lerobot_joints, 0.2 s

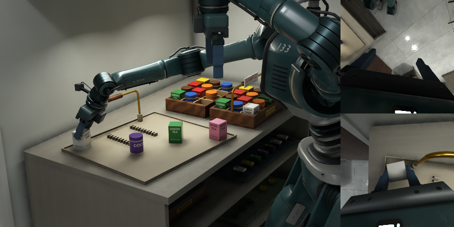R joints 71 24 -73 46 -132 65 53, 706 -305 64, 44 -23 -87, -45 -89 1, 43. L joints 148 56 -107 106 -50 111 -128, 334 269 437, 0 0 -100, 0 100 0, 110. Torso joints 433. Base. Camera 505 1489 776, -5 -94 -35, -100 7 -3
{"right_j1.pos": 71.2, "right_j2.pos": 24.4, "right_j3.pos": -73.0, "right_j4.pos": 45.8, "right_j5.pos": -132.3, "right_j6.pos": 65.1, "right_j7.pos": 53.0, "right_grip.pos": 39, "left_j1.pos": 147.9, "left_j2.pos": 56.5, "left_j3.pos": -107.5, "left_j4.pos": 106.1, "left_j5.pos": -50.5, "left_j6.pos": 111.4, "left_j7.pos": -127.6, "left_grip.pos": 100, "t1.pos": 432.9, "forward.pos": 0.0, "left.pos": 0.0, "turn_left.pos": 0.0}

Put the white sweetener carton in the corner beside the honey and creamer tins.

{"right_j1.pos": 72.5, "right_j2.pos": 25.3, "right_j3.pos": -72.7, "right_j4.pos": 47.7, "right_j5.pos": -131.8, "right_j6.pos": 67.2, "right_j7.pos": 53.0, "right_grip.pos": 30, "left_j1.pos": 148.0, "left_j2.pos": 56.5, "left_j3.pos": -107.5, "left_j4.pos": 106.1, "left_j5.pos": -50.5, "left_j6.pos": 111.4, "left_j7.pos": -127.6, "left_grip.pos": 100, "t1.pos": 432.9, "forward.pos": 0.0, "left.pos": 0.0, "turn_left.pos": 0.0}
